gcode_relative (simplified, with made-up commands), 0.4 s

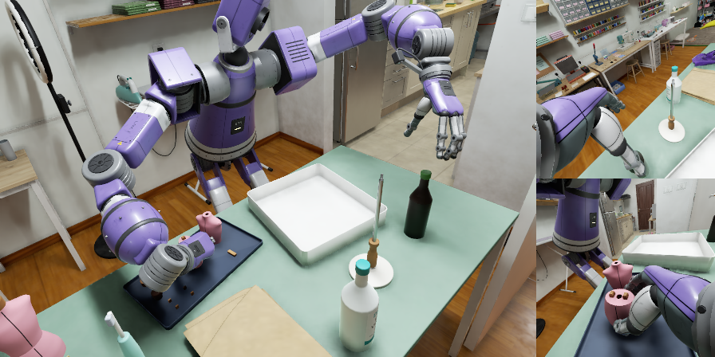R 363 -333 55, -66 -10 -74, -15 99 0, 43, tips 15 17 124, 23 74 125, 6 76 125, -10 41 60. L 624 190 290, -7 -25 -97, -97 26 0, 96, tips 15 12 123, 21 -106 124, 4 -106 125, -13 -107 122. Base. Camera 1019 -438 661, -73 40 -55, 53 84 -9

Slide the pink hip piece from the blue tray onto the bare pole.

T1 G91 G1 X-0.1 Y0.2 Z22.3 A0.0 B0.0 C0.0 S27.5
T1 M100 (thumb) -1.2 1.5 -0.2
T1 M100 (ring) 0.0 1.0 -1.6
